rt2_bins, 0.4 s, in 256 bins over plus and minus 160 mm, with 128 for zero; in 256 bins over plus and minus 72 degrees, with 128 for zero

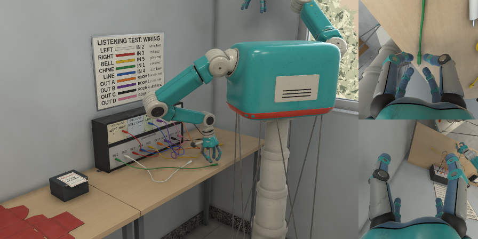R 480 -90 1518, 14 10 -98, -17 98 7, 126, tips 0 -73 123, 72 0 123, 0 72 123, -72 0 123. L 186 234 803, 3 -18 -98, 60 79 -13, 32, tips 0 23 123, 22 0 123, 0 -23 123, -22 0 123. Base. Camera -1316 776 1485, 93 -23 -29, -24 -97 -1

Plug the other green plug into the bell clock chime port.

0 128 128 128 128 128 128 0 128 128 128 128 128 128 128 128 128 128 128 128 130 129 107 128 128 127 191 128 128 128 128 128 128 128 128 128 128 128 128 128 128 128
